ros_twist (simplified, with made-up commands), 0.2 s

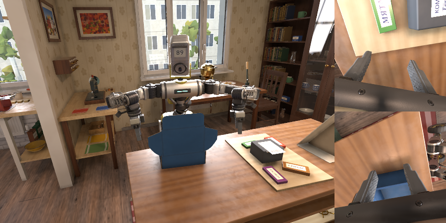R 476 -313 164, 0 9 -100, -100 0 0, 50. L 461 255 136, 6 7 -100, 95 -30 3, 70. Base. Camera 1387 -260 636, -93 11 -36, 13 99 -4

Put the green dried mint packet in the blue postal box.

right_twist: {linear: {x: 0.000, y: 0.000, z: 0.000}, angular: {x: 0.00, y: 0.00, z: 0.00}}
right_gripper: {position: 0.050}
left_twist: {linear: {x: -0.010, y: 0.232, z: -0.003}, angular: {x: -0.23, y: 0.10, z: 1.21}}
left_gripper: {position: 0.070}
cmd_vel: {linear: {x: 0.000, y: 0.000}, angular: {z: 0.00}}
